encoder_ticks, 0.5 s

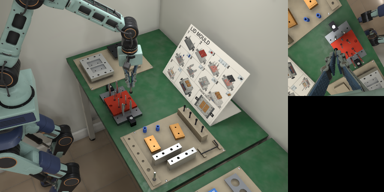R joints 9 25 -2 99 1 57 -92, 513 -89 173, 0 0 -100, -99 16 0, 6. Torso joints 335. Base. Camera 267 -964 1059, 23 64 -73, 95 -32 1
2149,2327,2025,3174,2058,2692,1004,6,335,0,0,2048

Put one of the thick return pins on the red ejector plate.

2105,2361,2042,3203,2054,2629,1065,0,335,0,0,2048
